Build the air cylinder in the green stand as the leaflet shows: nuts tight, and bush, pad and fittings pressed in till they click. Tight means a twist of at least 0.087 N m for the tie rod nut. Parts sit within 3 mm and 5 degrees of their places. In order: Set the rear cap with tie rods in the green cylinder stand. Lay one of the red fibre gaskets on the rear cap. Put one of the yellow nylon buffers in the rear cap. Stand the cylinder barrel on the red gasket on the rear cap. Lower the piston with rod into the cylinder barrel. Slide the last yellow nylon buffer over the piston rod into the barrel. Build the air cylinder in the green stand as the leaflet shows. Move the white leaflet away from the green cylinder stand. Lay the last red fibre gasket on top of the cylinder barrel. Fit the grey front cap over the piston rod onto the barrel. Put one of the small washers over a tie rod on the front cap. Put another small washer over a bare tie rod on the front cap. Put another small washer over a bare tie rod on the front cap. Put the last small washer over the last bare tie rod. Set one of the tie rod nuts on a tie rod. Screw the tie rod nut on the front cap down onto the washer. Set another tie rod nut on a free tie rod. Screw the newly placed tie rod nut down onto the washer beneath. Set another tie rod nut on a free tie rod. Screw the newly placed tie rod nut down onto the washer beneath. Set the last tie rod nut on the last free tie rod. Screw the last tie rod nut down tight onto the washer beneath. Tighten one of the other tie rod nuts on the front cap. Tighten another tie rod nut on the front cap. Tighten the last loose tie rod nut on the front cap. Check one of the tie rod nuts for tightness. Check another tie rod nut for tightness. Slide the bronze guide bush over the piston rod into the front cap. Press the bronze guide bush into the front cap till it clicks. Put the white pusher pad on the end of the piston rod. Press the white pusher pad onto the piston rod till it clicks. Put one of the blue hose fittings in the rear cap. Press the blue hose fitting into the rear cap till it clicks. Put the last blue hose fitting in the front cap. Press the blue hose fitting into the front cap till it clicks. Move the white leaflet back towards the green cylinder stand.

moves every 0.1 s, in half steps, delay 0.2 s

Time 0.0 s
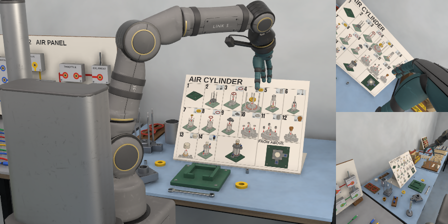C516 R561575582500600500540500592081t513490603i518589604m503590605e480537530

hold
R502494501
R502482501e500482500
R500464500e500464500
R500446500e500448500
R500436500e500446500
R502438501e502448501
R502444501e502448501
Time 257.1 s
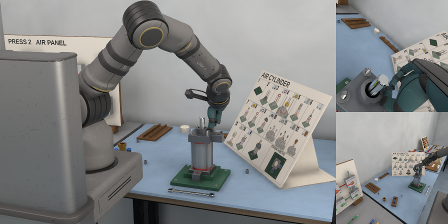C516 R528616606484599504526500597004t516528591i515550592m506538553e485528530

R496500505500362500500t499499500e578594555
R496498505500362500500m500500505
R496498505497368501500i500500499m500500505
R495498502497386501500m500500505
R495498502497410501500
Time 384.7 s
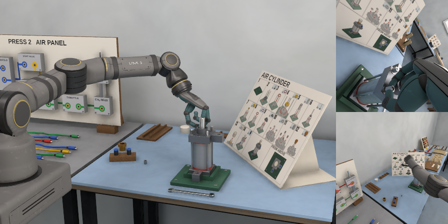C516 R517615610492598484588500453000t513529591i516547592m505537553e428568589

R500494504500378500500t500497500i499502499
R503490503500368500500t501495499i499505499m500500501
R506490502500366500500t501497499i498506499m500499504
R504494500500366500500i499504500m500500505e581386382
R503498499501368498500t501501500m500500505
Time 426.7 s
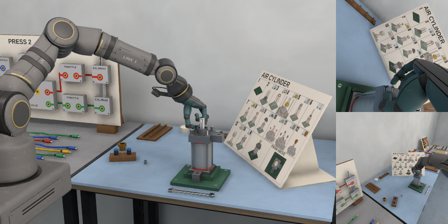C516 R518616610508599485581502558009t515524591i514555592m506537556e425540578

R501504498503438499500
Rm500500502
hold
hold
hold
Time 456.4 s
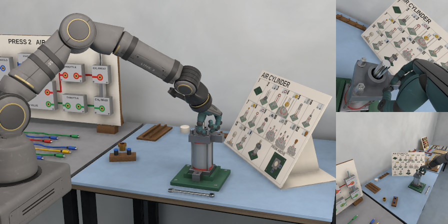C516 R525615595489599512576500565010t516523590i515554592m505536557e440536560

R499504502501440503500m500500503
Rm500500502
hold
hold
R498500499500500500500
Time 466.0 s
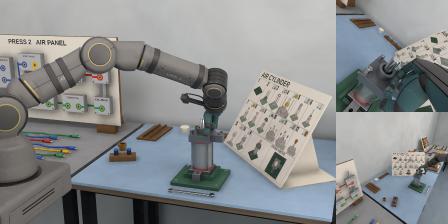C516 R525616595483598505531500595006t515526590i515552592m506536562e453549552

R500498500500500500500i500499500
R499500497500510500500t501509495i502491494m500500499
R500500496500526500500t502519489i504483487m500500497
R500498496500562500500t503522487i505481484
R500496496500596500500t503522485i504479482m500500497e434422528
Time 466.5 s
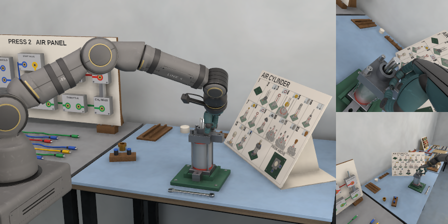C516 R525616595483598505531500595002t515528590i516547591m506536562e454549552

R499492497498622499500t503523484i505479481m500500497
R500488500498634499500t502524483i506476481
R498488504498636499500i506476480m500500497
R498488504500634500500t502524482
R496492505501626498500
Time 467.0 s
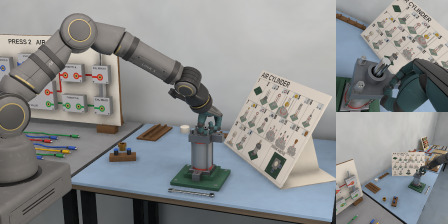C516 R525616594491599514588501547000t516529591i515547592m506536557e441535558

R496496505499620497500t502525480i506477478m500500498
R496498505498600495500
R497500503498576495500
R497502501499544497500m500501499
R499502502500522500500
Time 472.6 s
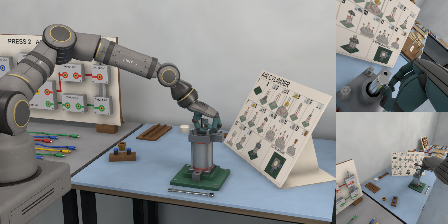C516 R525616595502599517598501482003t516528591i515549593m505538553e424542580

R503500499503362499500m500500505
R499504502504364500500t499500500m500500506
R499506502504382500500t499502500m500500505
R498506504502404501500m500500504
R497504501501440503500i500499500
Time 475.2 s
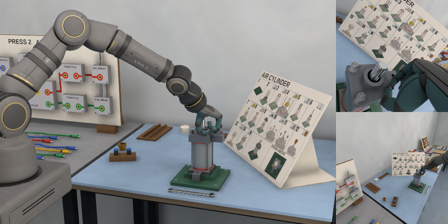C516 R525616594493598516596502529000t516529591i515547592m505537555e434534566

R498500504498576495500
R498500504499546497500
hold
hold
hold
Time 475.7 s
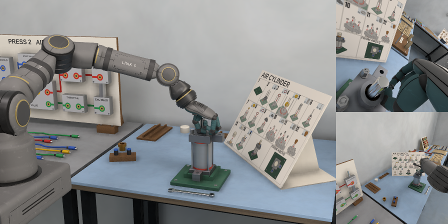C516 R524616594508599515588500452001t516529591i515547592m505538552e420553588

R500498504500496500500t501522484i505479482
R500496504500488500500t500510495i502490494
R504492506500460500500t500499500i500500501
R506490507501430503500i500501500
R507490505501400503500t500498500i499502500
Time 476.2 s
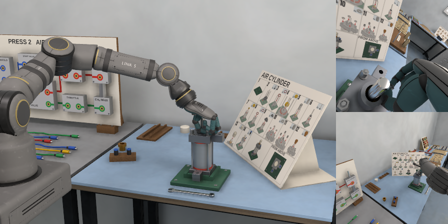C516 R524616594509598515587500451001t516529591i515547592m505538552e420554588

R506492501501382503500t501498500i500502499
R505496498500370500500t500495499i499505499m500500501
R503498497502364496500t499495499i499505499m500499504e597476365
R503500499503362497500m500500505
R499502502504364500500t499500500m500500505
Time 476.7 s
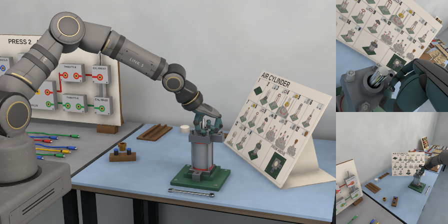C516 R525616595495599516598502519006t516526591i515550592m505538552e433535567

R499504502504382502500t499502501m500500505
R499506502502404501500m500500504
R497504501502440501500m500499504
Rt500501500i500499500
hold
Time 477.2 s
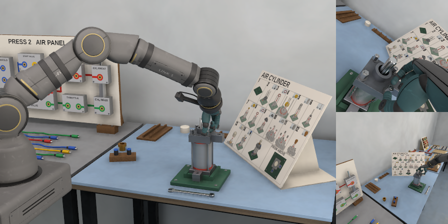C516 R525616595485599508550500587009t515524591i515554592m505537559e451544552

hold
hold
R500500500500498500500t500504500i501495500
R500502500500494500500
R499500502500492500500i501495500
R499500502t500498500i501494500
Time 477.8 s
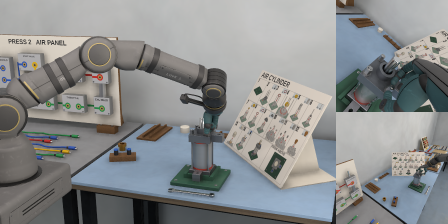C516 R525616595484599506532500595007t515525591i515553592m505536562e453548551

Rt500502497i500495497
R500500500500502500500t502513492i503487491m500500498
R499500497500510500500t503523485i505481483m500500497
R500498496500526500500t503521487i505482485
R498498495500560500500t503522486i505480484m500500497
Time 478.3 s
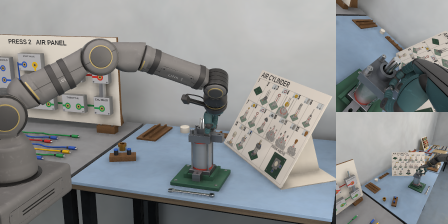C516 R525617595484599505529500596002t515527590i515547592m505536562e454549551

R500496496499596502500t502523483i505479481m500500497
R499492497499624502500
R500488500497634501500t502525482i506476480m500500497
R498488504498636499500e404470598
R498488506498632499500e399514635
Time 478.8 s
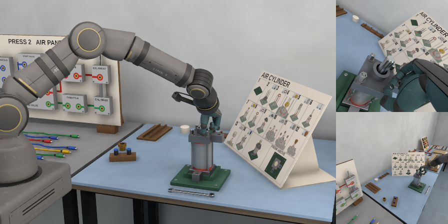C516 R525617594487598512570501571000t517529590i516547592m506537557e445538553

R496492505501628498500t502525480i506476478m500500498e399562655
R496496505499620497500
R496498505500600496500
R497500503498576495500m500501499
R499502502499546497500
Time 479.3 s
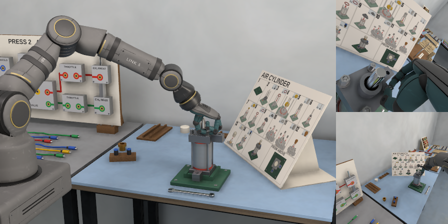C516 R525616594501598517598502483000t517529591i515547592m506537554e425541579

hold
hold
R500500504
R500500504500500500500
Rt501522484i505479482
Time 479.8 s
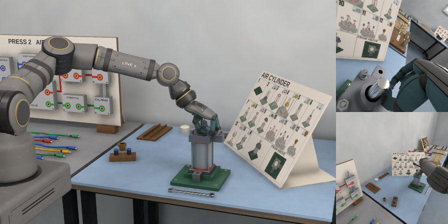C516 R524616594509598515586500450000t517529591i515547593m506538553e420553588

R500500504500496500500t500510495i502489494
R500498504500492500500t500499500i500500501
R501494507499466502500i500501500
R505490509499436502500t500498500i499502500
R507490505501404503500t501498500i500502499
R506492501501386503500t500495500i499505499
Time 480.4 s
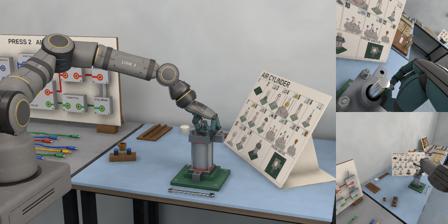C516 R524616594508598515589500455002t516528591i516548594m506538553e420552587

R505494498502374501500i499506499m500499504e594422347
R503498497501368498500t498498499i499504499m500499506
R503500499503366497500t499501499m500499506
R500504500503364497500t499501500m500500505
R499504502504378500500t499501500m500500504
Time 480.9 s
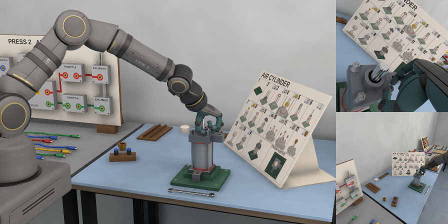C516 R525616595492599514590502543009t516524591i515554592m506536557e436534562

R498506504504396502500
R498504504501430503500
hold
hold
R498500499500498500500
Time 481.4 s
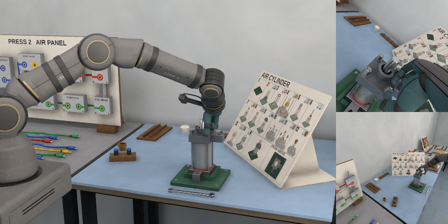C516 R525616595484599506534500594008t514525591i515554592m506536562e453546551

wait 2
Ri500499500
R499500502500498500500t500504500i501495500
R499500502500496500500
R501500503500492500500t500504500i500495500
Rt500498500i500495500
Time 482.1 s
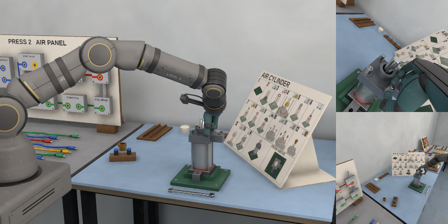C516 R524617595484599505532500595007t514525591i515553592m506536562e454548551

Ri500495500
R500500500500502500500t501503497i501496497
R499500497500512500500t502515492i503488491m500500498
R498498495500526500500t502517491i503487489m500500497
R498496495500560500500t501512494i502489492
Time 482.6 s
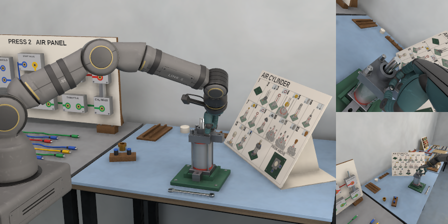C516 R525617595484599505529500596002t515527590i515547592m506536562e454549551

R498494495500594500500t501514492i503486490m500500497
R499492497500624500500t502516491i503484488m500500497e420420540
R500488500499636502500t502519489i503482486e411440566
R499488502499636502500t503521486i504480483m500500497e405472599
R500488504500632500500t503523484i505478481e400514631
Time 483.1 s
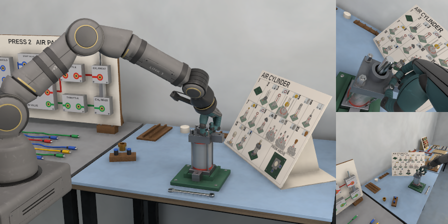C516 R525617595487599512570500572001t515528590i516547591m506536558e445537553

R498492504499626497500t503523483m500500497
R497494503500622496500t503525481i506476479
R496498505498602495500m500501498
R497500503498576495500
R497502501499544497500
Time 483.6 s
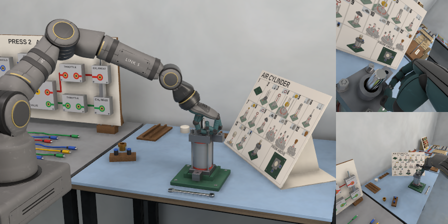C516 R525616594503598517597502475000t516529591i516547592m506536554e426541579

R499502502499522497500
R498500504500508500500
R500500504
hold
Rt501522485i505478482
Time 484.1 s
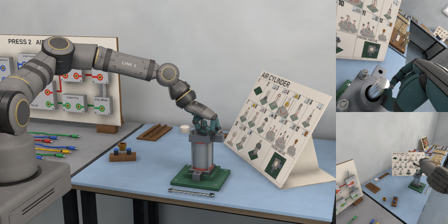C516 R524616594509598515586499450000t516529591i515547592m506537553e420553588

R500500504500496500500t500510495i502489494
R500498504500490500500t500499500i500500501
R501494507499466502500i499501500
R503490508501436503500t500498500i499502500
R507490505501406503500t501497500i500502499
R506492501502386501500t501495500i500504499
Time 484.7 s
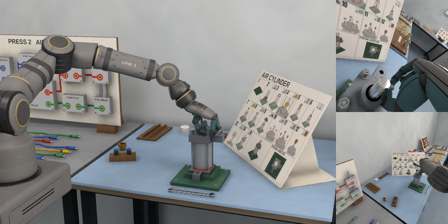C516 R524616594508599515589500455002t516528591i516548593m506537553e421551587

R505496498500374500500t499497500i499506499m500499504e597424346
R503496497501368498500i499504499m500499506
R503500499503366497500t499501500m500499507
R502502501504364500500t499501500m500500505
R499504502504376500500m500500504
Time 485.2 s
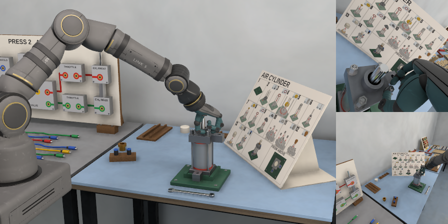C516 R525616595493599515594502533009t516524591i515554592m506536556e437533561

R498506504502396501500
R497506501502430501500
hold
hold
R499500502499498502500
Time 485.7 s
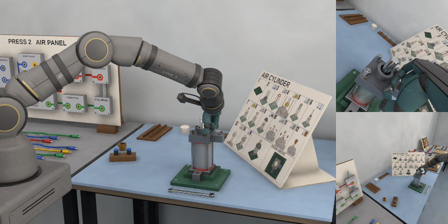C516 R525616595485599506537500593008t515525591i515554592m506536562e453546550

hold
hold
hold
R498500499500498500500t500504500i501495500
R499500502500496500500
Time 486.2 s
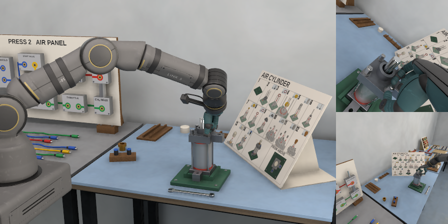C516 R525617595483598505532500595008t515525591i515554592m506536562e454548550

R499500502500494500500i501495500
R499500502500494500500t500498500i500495500
Ri500495500
R500500500500500500500t500500499i500499500
R499500497500510500500t501511494i502491494m500500499
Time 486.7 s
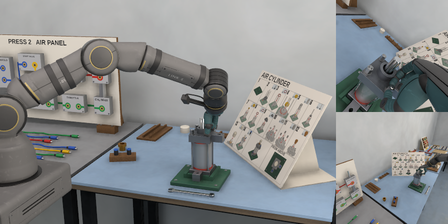C516 R525617595483599505529500596003t515527591i515549592m506536562e454549550

R500498496500526500500t502521488i504483487m500500497
R500496496500562500500t503522486i505481484e458438512
R500494496500596500500t503523485i505479482m500500497
R501490498500622500500t504524483i506478480m500500497
R500488500498634499500t503526482i506476479
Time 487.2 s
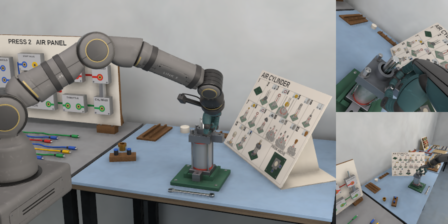C516 R525617595484598508548500588001t515528590i515547592m506536560e452545550

R499486502498636499500m500500497
R498488504498632499500
R498492506501626498500
R496496505499620497500t502525480m500500498e406604653
R496498505500600496500
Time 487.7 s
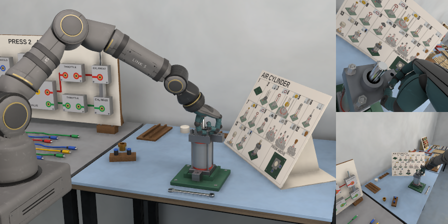C516 R525616594496599517600502510000t516529591i515547593m506536556e434534565

R497500503498576495500
R498500504499544497500i506476477m500501499
R499500502498522499500
hold
hold
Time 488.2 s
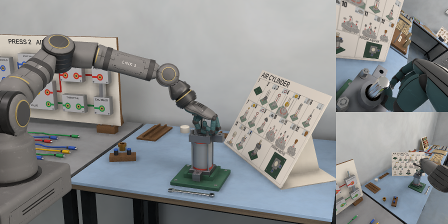C516 R524617594509598515587500451000t516530591i515547593m506537554e421552587

hold
R501500503500496500500t502522484i506478481m500501499
R503498503500488500500t500510495i502489494m500500499
R505492504499462502500t500499500i500500501m500499500
R507490505499432502500i500501500m500499501
R507492503501402503500t500498500i499502500
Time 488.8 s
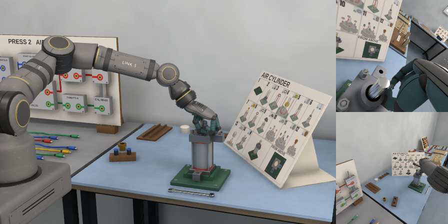C516 R525616594509598515587499451000t516529591i515547593m506538553e420553587

R506496501502388501500t501498499i500503499
R503500499500386500500t500496499i499505499
R501502498501396498500t499495499i499506499m500500504e578468379
R500502500501428498500t498496499i499504499m500500505
R500502500503462499500t499499500m500500505
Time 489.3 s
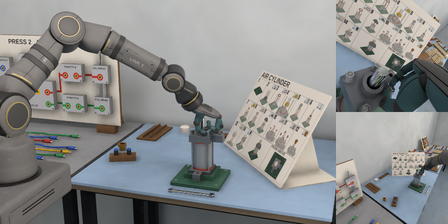C516 R525616595498599517600501506004t516526591i515550593m506537554e433534566

R499502502t499502500m499500505
hold
Ri500499500
R500500500500498500500t500502500i500497500m500500502
R500500500500488500500t500504500i501495500
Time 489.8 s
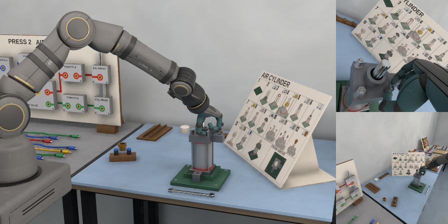C516 R525617595493599515589500545009t515524590i515555592m505536560e440533557

R499500502500478500500i501495500
R499500502502476501500t500503500i501495500
R500500500t500497500i500495500
R500500500500500500500t500497500i500495500
R500500500500514500500t500498500i500499500
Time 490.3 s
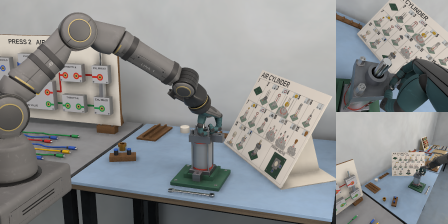C516 R525617595491599515584500554003t515527591i515549592m505536563e441534555

R500498500500532500500t501510496i502491494m500500499
R498498499500546500500t502520489i504483487m500500497
R498500499500554500500t504525483i506478480
R497500501500554500500m500500497
R497500501500538500500t504525482i506477479m500500497
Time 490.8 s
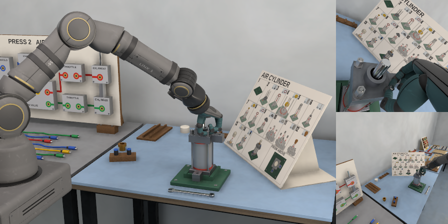C516 R525617595493598516591500542001t515528590i516546592m505536562e439533557

hold
R499500502i506476479m500500497
hold
hold
R501500503499498502500t502520487i504480484m500500498
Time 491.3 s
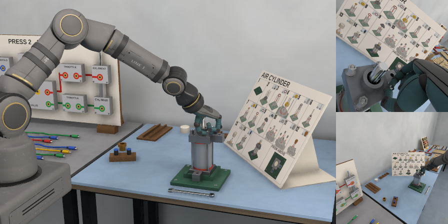C516 R525617594497598518598500519000t515529591i516547592m505536557e434533564

R501498503499490502500t500507497i501492496m500501500
R501498503499462502500t500499500i500501500m500500501
R502498501500430500500t500498500
R503498499500400500500t500498500i500502500
R503500499501384498500t500498500i500503500e574542440
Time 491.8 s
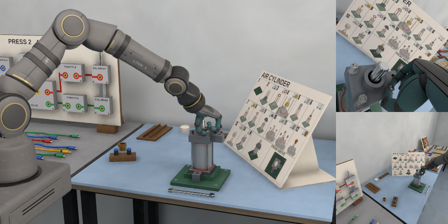C516 R525617595494598516595501530002t515528591i515547593m505537556e435533562

R501500503501382498500t500495499i499507499m500500501
R499502506502392501500i499507499m500500503
R498502504502426501500t500499500i500504499m500500504
Ri500501500m500500504
Rt500502500i500499500m500500503
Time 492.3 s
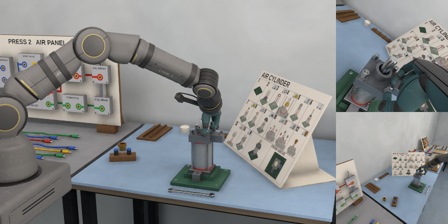C516 R525617595485599507544500590010t515523590i515554592m505536558e450542550

hold
hold
R502500501500498500500t499502500i500497500m500500501
R501498503500496500500t500504500i501495500
R501498503500494500500i501495500
R499498502500494500500t500503500i501495500
